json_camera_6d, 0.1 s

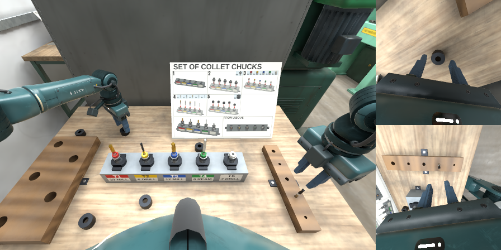R 290 126 388, -2 72 69, 26 67 -70, 30. L -274 5 665, 0 73 69, -75 -46 48, 55. Base. Head 0 44. Camera 507, 0 -72 -69
{"right": {"position": [0.290, 0.126, 0.388], "rotation": [0.966, -0.164, 0.201, 0.258, 0.670, -0.696], "gripper": 0.030}, "left": {"position": [-0.274, 0.005, 0.665], "rotation": [-0.665, 0.512, -0.544, -0.747, -0.457, 0.483], "gripper": 0.055}, "base": [0.000, 0.000, 0.000], "head": [0.000, 0.767]}

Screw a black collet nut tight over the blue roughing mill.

{"right": {"position": [0.313, 0.149, 0.403], "rotation": [0.966, -0.179, 0.186, 0.258, 0.664, -0.702], "gripper": 0.030}, "left": {"position": [-0.274, 0.004, 0.665], "rotation": [-0.665, 0.511, -0.544, -0.747, -0.457, 0.483], "gripper": 0.055}, "base": [0.000, 0.000, 0.000], "head": [0.000, 0.767]}
